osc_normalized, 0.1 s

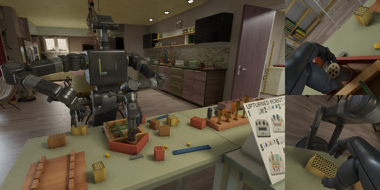R 239 -265 78, 0 1 -100, -87 50 1, 54, tips 15 12 125, 24 81 125, 6 81 125, -10 40 66, -22 39 59. L 526 -55 100, 0 1 -100, -96 27 0, 32, tips 16 -21 124, 24 -68 125, 6 -69 125, -10 -43 56, -22 -42 51. Base. Camera 1147 -336 462, -84 47 -26, 49 87 -1

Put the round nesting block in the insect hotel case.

[0.000, 0.000, 0.000, 0.000, 0.000, 0.000, -0.13, 0.000, 0.000, 0.000, 0.000, 0.000, 0.000, 0.000, 0.000, 0.000, 0.000, 0.000, 0.000, 0.000, 0.000, 0.000, -0.002, 0.003, -0.017, 0.000, 0.000, 0.000, 0.64, 0.000, 0.000, 0.000, 0.000, 0.000, 0.000, 0.000, 0.000, 0.000, 0.000, 0.000, 0.000, 0.000, 0.000, 0.000, 0.000, 0.000, 0.000]
